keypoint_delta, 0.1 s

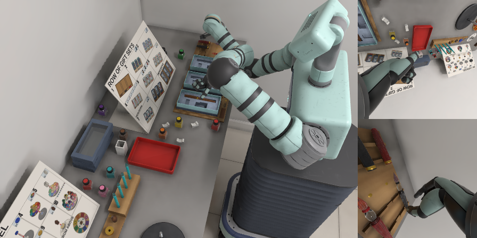R 248 1081 1343, 49 86 -12, 22 0 97, 14, tips 13 20 104, 13 57 105, 5 36 62. L 47 825 789, -82 -26 -51, 35 -93 -9, 0, tips 54 -80 66, 19 -41 58, 4 -41 60. Base. Camera 1142, 0 79 61, 100 0 0

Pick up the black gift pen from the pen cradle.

R505519517507494499508493489t500502500i500496499m500500501 L500500500500500500500500500i500501500m500500500 B500500500
